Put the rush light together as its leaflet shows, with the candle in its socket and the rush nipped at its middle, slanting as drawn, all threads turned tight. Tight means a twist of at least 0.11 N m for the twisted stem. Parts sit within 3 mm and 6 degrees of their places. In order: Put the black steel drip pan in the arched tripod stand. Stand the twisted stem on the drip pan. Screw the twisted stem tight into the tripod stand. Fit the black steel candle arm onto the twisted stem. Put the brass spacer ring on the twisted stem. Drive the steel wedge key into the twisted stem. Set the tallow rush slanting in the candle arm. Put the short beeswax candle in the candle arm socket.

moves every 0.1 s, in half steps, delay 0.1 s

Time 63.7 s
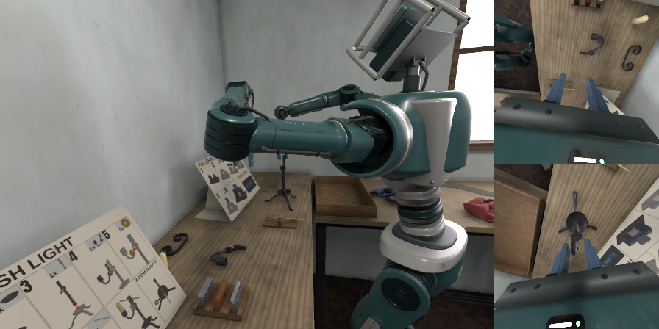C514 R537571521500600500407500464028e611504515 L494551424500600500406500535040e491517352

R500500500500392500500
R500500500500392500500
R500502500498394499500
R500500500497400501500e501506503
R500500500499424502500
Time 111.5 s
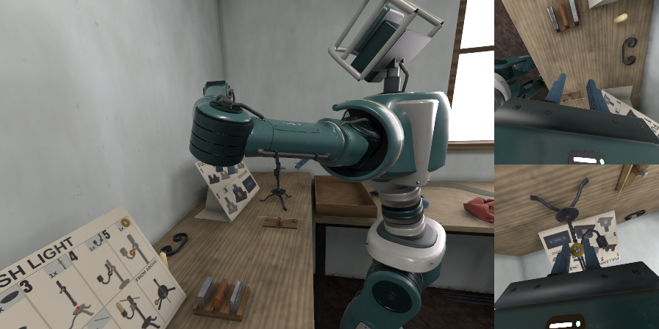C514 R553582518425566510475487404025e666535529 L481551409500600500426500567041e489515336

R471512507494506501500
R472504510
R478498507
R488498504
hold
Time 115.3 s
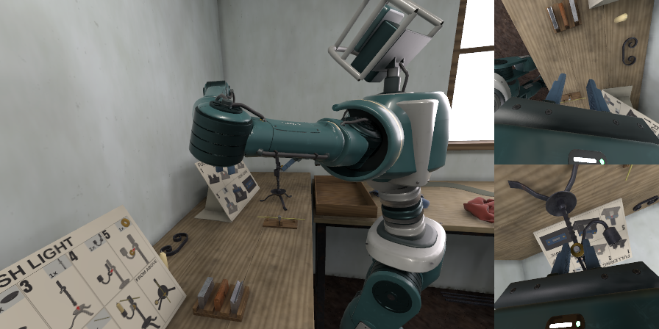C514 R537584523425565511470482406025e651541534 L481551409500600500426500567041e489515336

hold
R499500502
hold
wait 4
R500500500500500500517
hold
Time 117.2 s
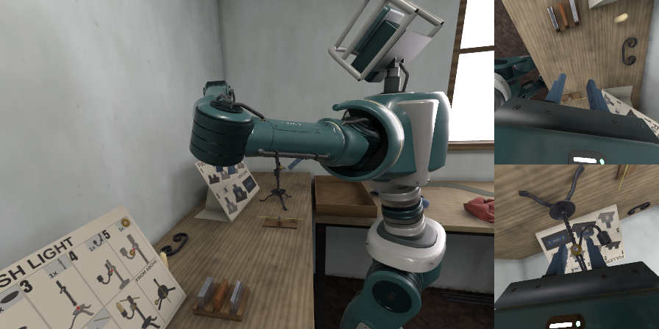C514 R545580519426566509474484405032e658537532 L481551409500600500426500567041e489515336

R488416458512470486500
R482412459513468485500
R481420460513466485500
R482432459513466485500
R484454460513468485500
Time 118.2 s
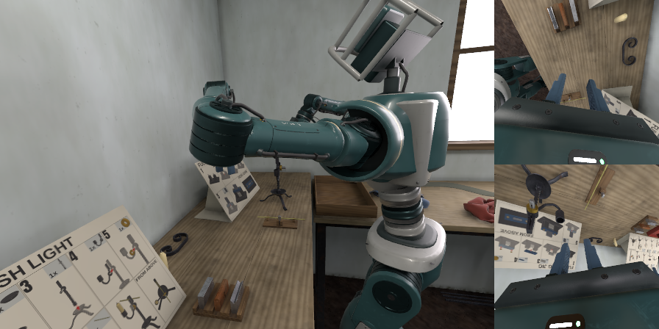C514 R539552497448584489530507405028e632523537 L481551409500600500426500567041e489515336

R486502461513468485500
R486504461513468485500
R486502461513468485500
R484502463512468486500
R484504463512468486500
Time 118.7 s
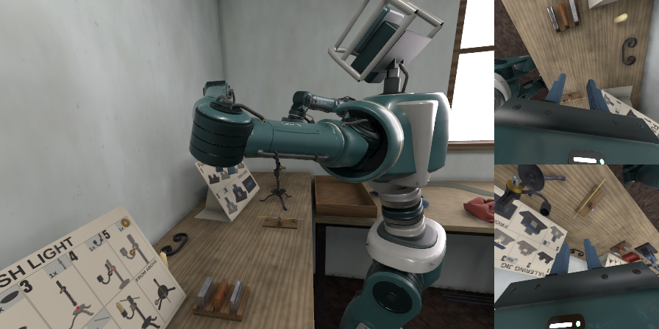C514 R535553486464592486558511420028e615517534 L481551409500600500426500567041e489515337

R486510464513468485500
R486526464513468485500
R486548464512470486500
R487570467512470486500
R488588468511470488500
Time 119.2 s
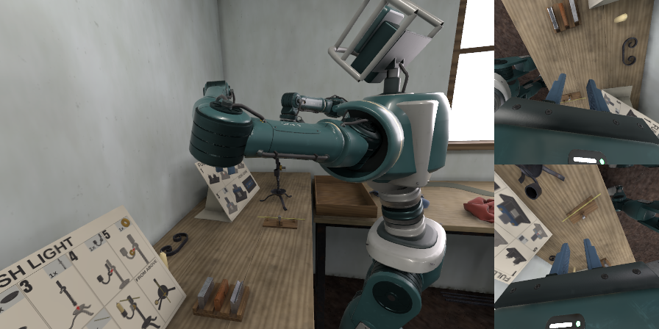C514 R531559476481598489581509442028e599516528 L481551409500600500426500567041e489515337

R488600468511470488500
R488604468511472488500
R489602470511474488500
R489596473510476490500
R492590480507482493500e466532472
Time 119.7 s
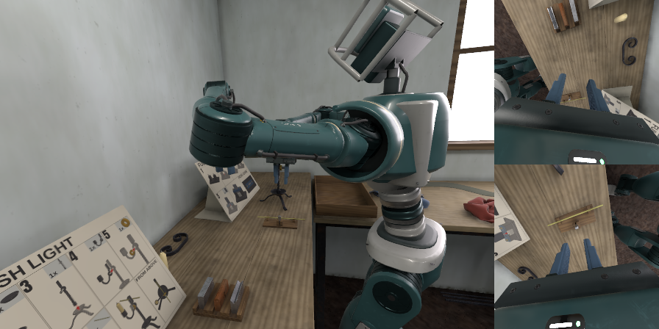C514 R527585467496600496594503466028e584527521 L481551409500600500426500567041e489515337

R496580488505488496500e479530481
R498564496
R499550497
R500534500500500500500
R502518501
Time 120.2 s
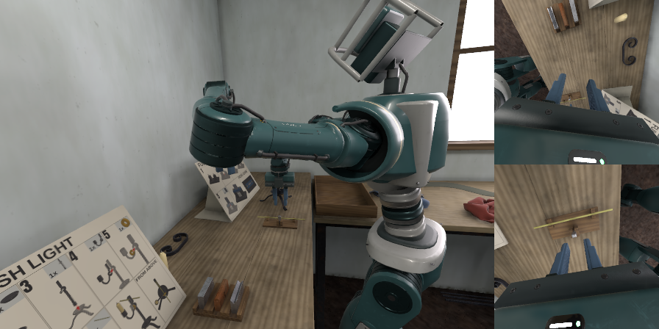C514 R526605464500600500597500475028e578535516 L481551409500600500426500567041e489515337

R500506500
hold
hold
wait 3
R497508501
R496520499498502499500
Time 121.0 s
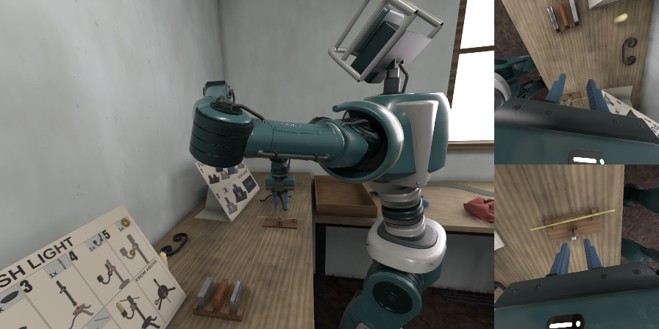C514 R526607464500600500597500475028e578537515 L481551409500600500426500567041e489515337

R495534497498504496500
R493544495498504496500
R495542497
R497536498500502500500
R498524499
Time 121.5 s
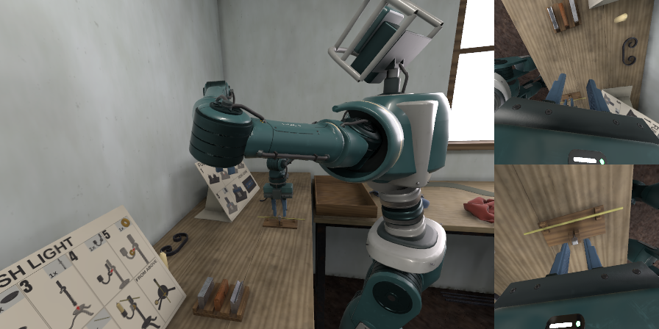C514 R524616464502600499596497473028e577542513 L481551409500600500426500567041e489515337

R500514500
R500506500
R500502500
hold
hold
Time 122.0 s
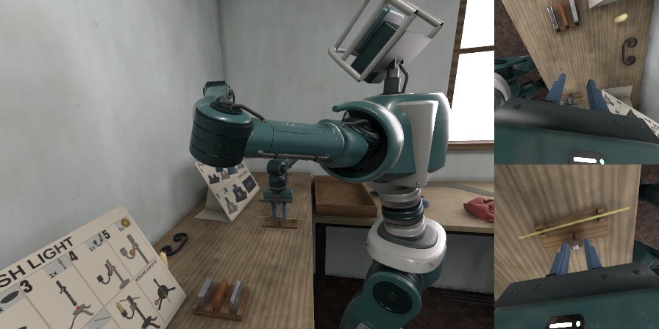C514 R524620464502600499596498472028e577544512 L481551409500600500426500567041e489515337

R500500500500500500472
hold
hold
hold
hold
hold
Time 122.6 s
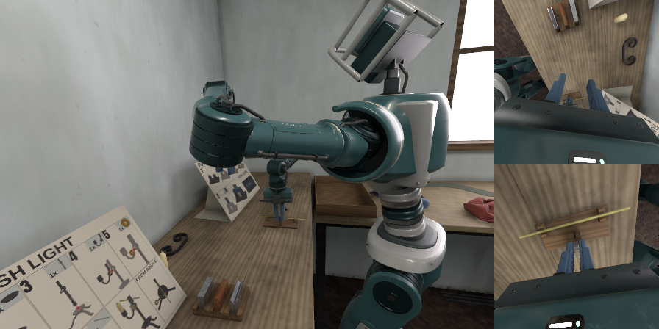C514 R524620464502600499596498472011e577544512 L481551409500600500426500567041e489515337

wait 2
R500492500
R500482500
R500462500
R499442502
R499420504498498499500
R499404509498494499500
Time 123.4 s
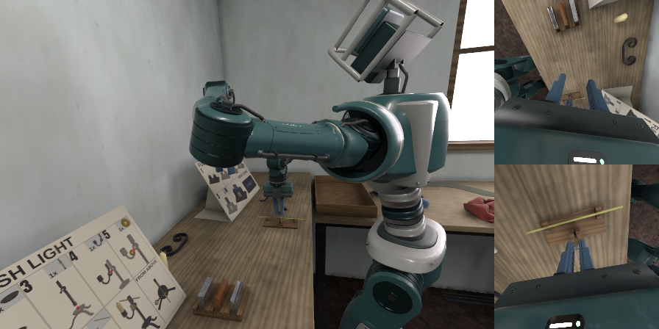C514 R524612464502600499596498473011e577540513 L481551409500600500426500567041e489515337

R499396519500488500500
R498394528500482500500
R500394536500474500500
R499396540500470500500
R499400543501470498500
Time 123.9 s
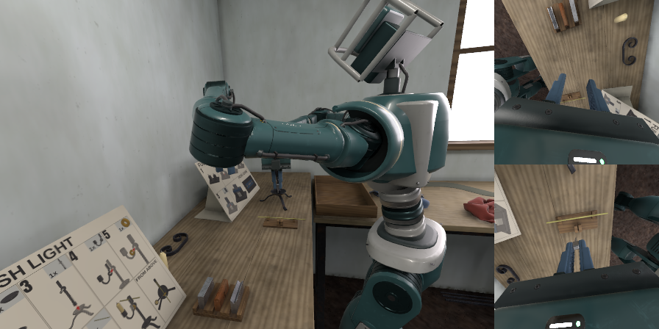C514 R524584469502600499599498486011e581526518 L481551409500600500426500567041e489515337

R500406546501470498500
R502424547500466500500
R505446549500464500500
R510474553500464500500
R513490555500462500500
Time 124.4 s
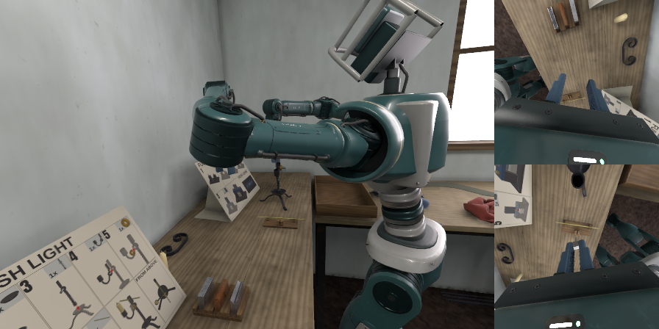C514 R525562482502600499598498517011e587516521 L481551409500600500426500567041e489515337

R516500555500460500500
R514500553502460501500
R517500553502462501500
R520500552500462500500
R521502554500460500500
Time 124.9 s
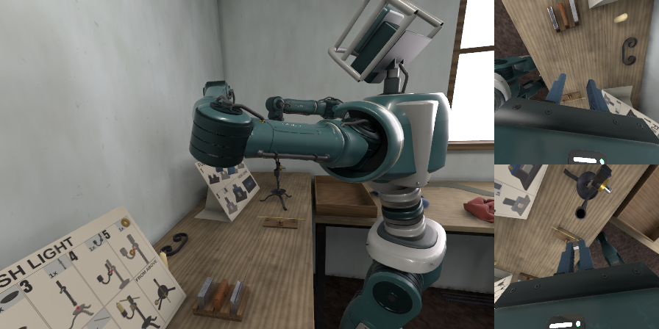C514 R529561496501600500586499551011e596517527 L481551409500600500426500567041e489515337

R521502554500460500500
R524502550500462500500
R525502549500462500500
R529502546500460500500e539500514
R530504545500460500500
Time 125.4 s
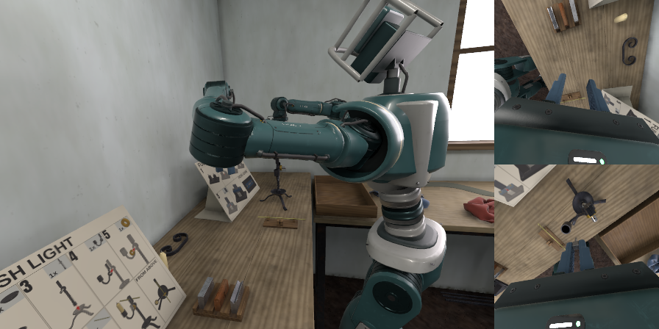C514 R534561509501600500565499576011e605520532 L481551409500600500426500567041e489515337

R529508542499462502500
R523514537500466500500
R510522531502476501500
R499528523502484501500
R490530515500492500500
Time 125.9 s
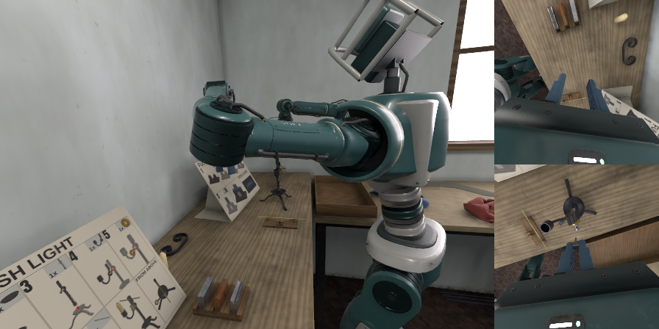C514 R541564521499600501534500594011e614522535 L481551409500600500426500567041e489515336

R484528509
R488520504
R492510502
hold
R500500500
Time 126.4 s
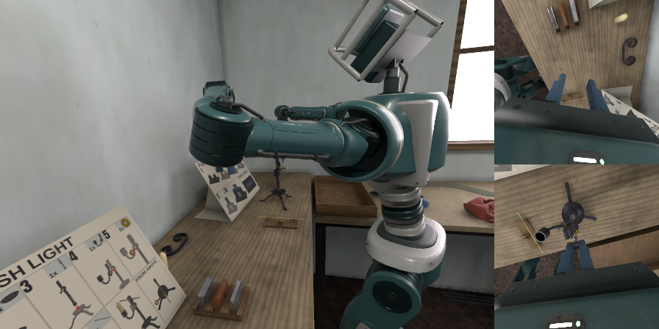C514 R538570523500600500531500595011e612524534 L481551409500600500426500567041e489515336

hold
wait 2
R501502498499500502500
R501504496496500502500
R501508496496502502500
R501510496496502502500
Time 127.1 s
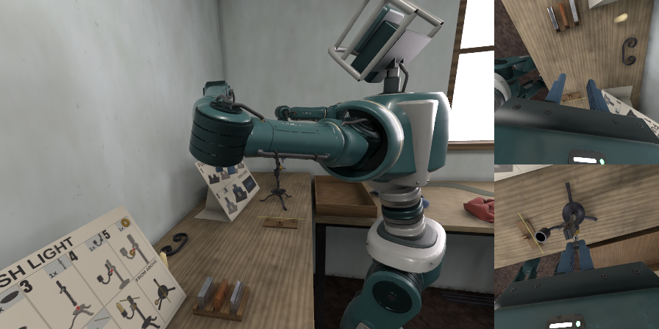C514 R539571523499600500531500595011e613525535 L481551409500600500426500567041e489515336

R502512497
R501512498
R500512500
R500512500
R500508500
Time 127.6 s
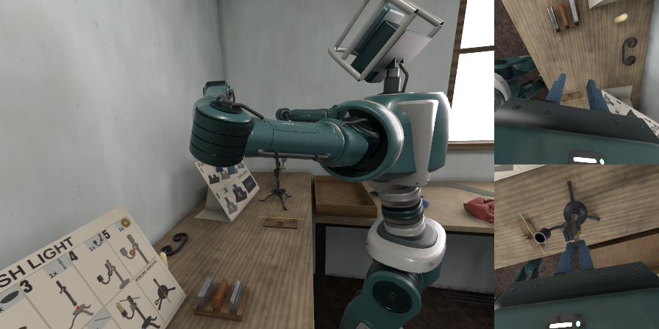C514 R539574522498600498532503595011e614527535 L481551409500600500426500567041e489515336

R500504500
hold
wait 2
R500502500
R500506500
R500510500
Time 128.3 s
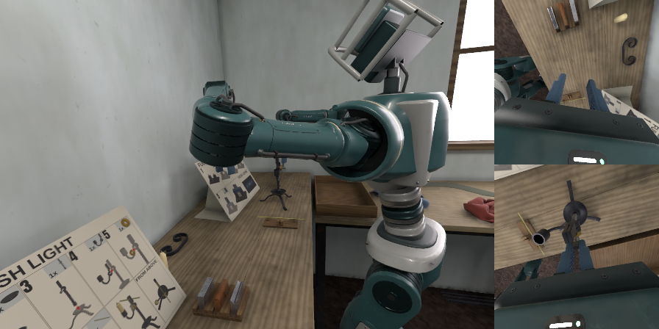C514 R539575522498600498532503595011e614527535 L481551409500600500426500567041e489515336

R500512500
R500514500
R500516500
R500512500
R500508500500500500515
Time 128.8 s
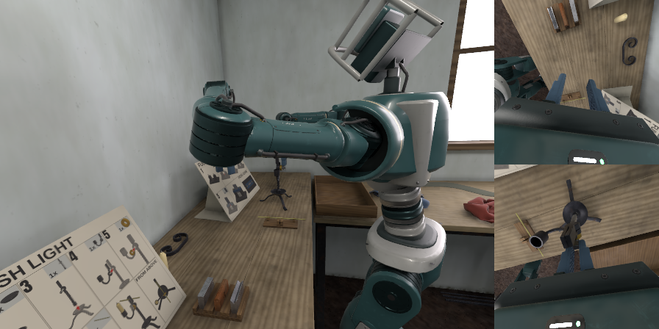C514 R539579522498600498532503595011e614529535 L481551409500600500426500567041e489515336

hold
hold
hold
R500498500
R500490500
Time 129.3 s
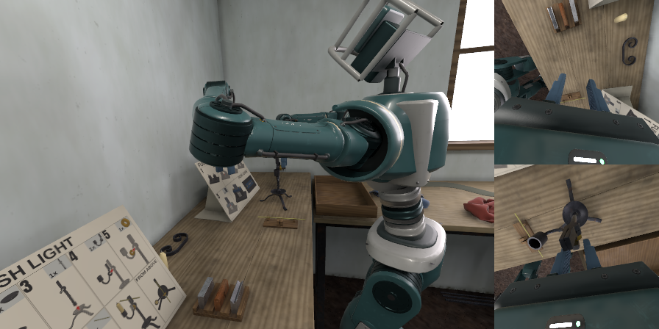C514 R539580522498600498532503595026e614529535 L481551409500600500426500567041e489515336

R500478500
R500462500500502500500
R499446497500504500497
R501436491498512499500
R500434486497522501500
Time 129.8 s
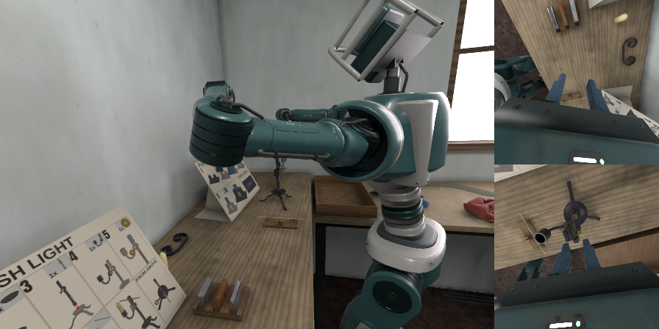C514 R539572522497600498533503594023e614526535 L481551409500600500426500567041e489515336

R501436481496530502500
R501438477494534501500e498466496
R503442475496536499500
R503440475496538499500
R503440475494538501500
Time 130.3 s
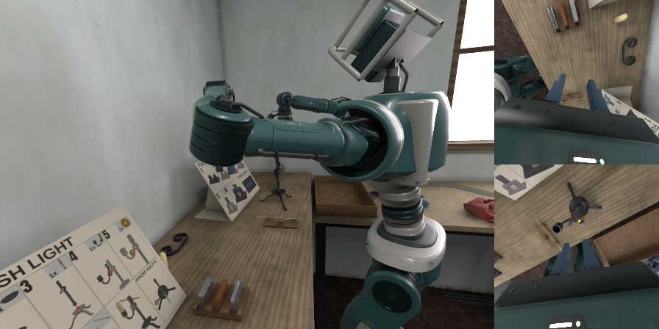C514 R539555517496600495557506582023e613518534 L481551409500600500426500567041e489515336

R501440477494538501500
R501442477494538501500
R503444475494538501500
R503450475494538501500
R503462475494538501500
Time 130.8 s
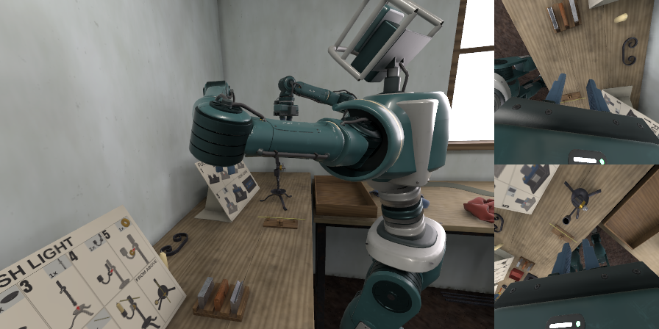C514 R540539510493599492582511556023e612510532 L481551409500600500426500567041e489515336

R501478477494538501500
R503490478494538501500
R504498476494538501500e513488499
R503500475494538501500
R501500477494538501500
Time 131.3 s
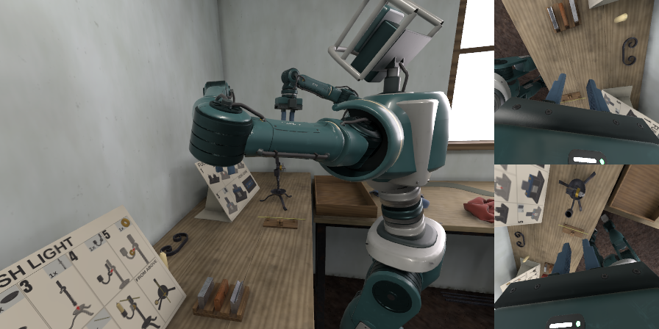C514 R541533504489599491596513523023e613506531 L481551409500600500426500567041e489515336

R501500477494536501500
R503500478494536501500
R504500476494538501500
R503500475494538501500
R501500477494538501500
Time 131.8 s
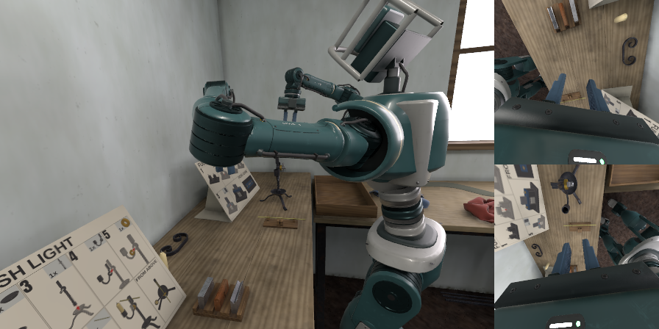C514 R542533497484598490598515488023e615505531 L481551409500600500426500567041e489515336

R501500477494538501500
R503500478494538501500
R503498478494538501500
R503498478494536501500
R504500476494538501500e505482493
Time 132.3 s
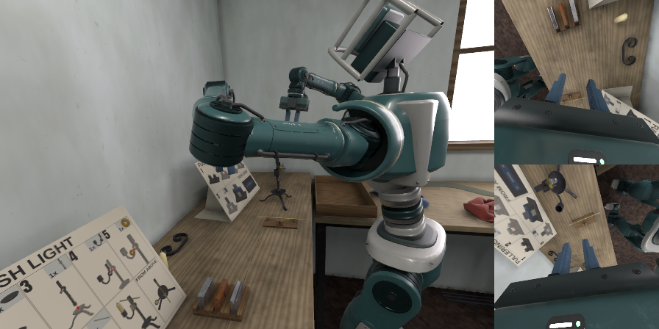C514 R542533491480598492587514453023e615502530 L481551409500600500426500567041e489515336

R503500475496538502500
R503500478496538502500
R503500478494536501500
R503504478494536501500
R503512478494538501500
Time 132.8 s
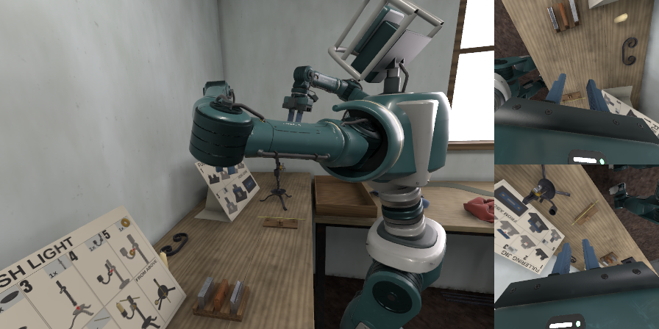C514 R543533485476597495566512426023e616498529 L481551409500600500426500567041e489515336

R503534478494538501500
R503558478494536501500
R505582479496536499500e489510502
R505598479496536499500e483516503
R506606477494536501500e478524504
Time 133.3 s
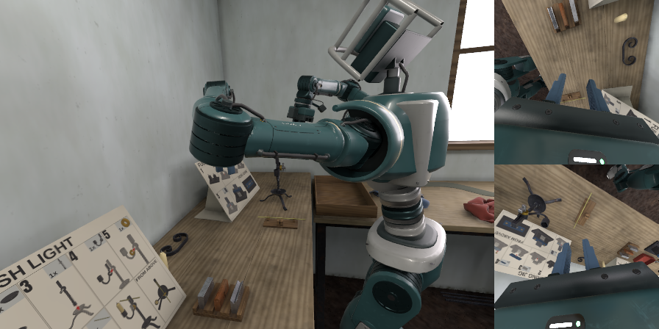C514 R544545479475597499536509407023e614498528 L481551409500600500426500567041e489515337

R506608477494536501500
R505606479494536501500
R505606479494536501500
R506608477494536501500
R506606477496534502500
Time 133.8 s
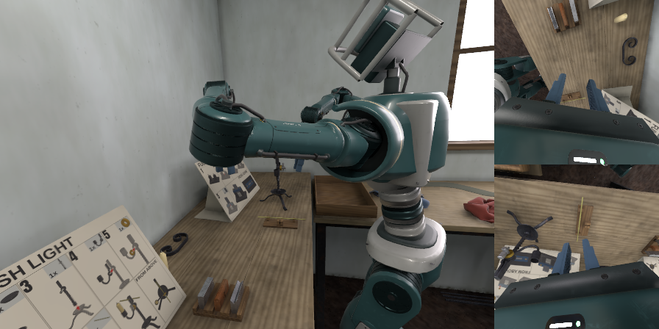C514 R545574473475597503503504400023e605507529 L481551409500600500426500567041e489515337

R505602482496532502500e454554490
R504598483496528502500e457556488
R503588488497518501500
R503578492498510499500
R501560498
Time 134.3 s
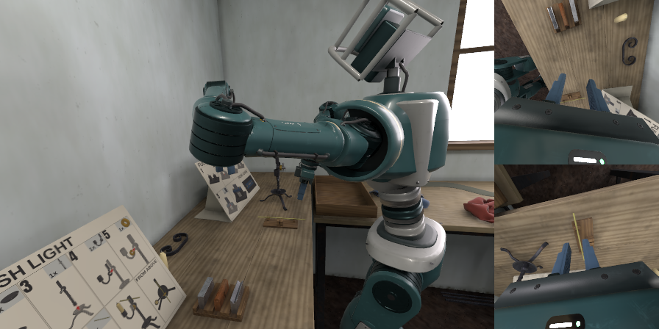C514 R546602468475597506477500403023e593522526 L481551409500600500426500567041e489515336

R500542500
R500524500
R500512500
hold
hold
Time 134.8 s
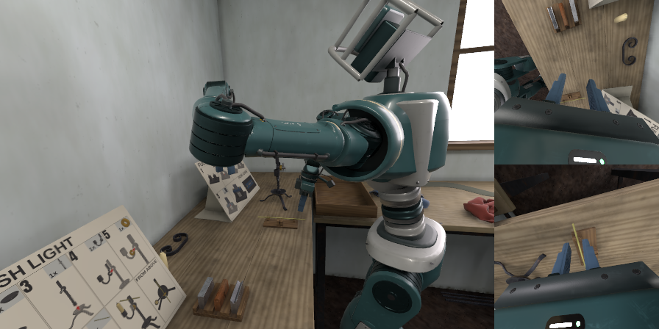C514 R546612468475597507475500403023e591530526 L481551409500600500426500567041e489515336

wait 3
R500508500
R500518500
R500532500e495518497
R499544502e495524497
R497544501e493528493
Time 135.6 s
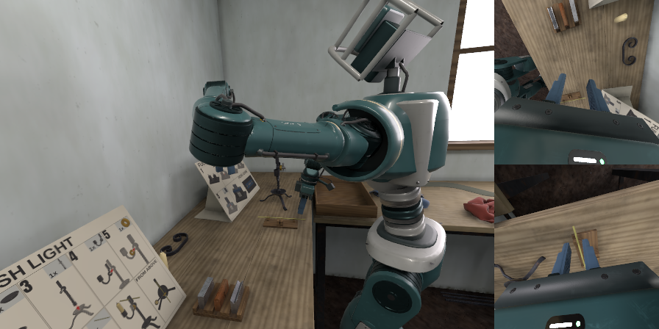C514 R546616468476597507475500403023e591532525 L481551409500600500426500567041e489515336

R500536500e496524495
R500522500e498516496
R500512500e502508501
Re500502500
R500502500
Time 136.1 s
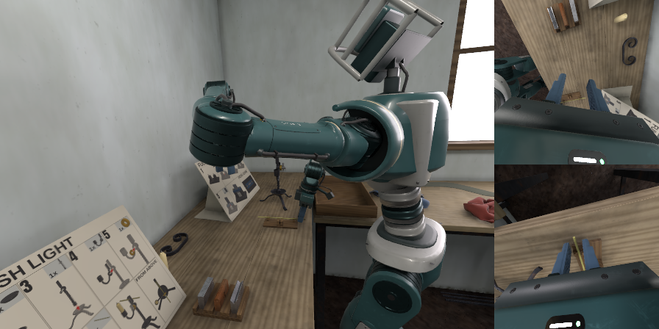C514 R545624469476597507475500403023e590538524 L481551409500600500426500567041e489515336

hold
hold
R500500500500500500477
hold
hold
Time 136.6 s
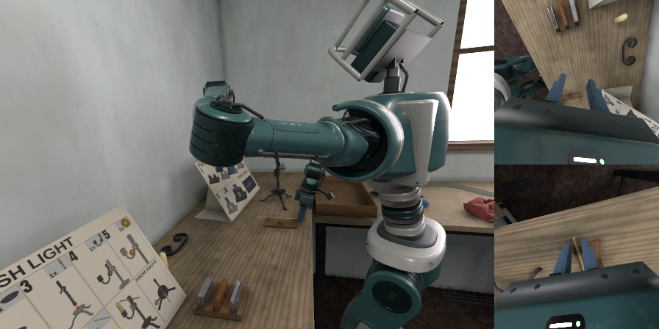C514 R545624469475597507475500403015e590538524 L481551409500600500426500567041e489515336

hold
hold
hold
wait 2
R500492500 L489508498499498502506
R500482500 L475520495496494502500
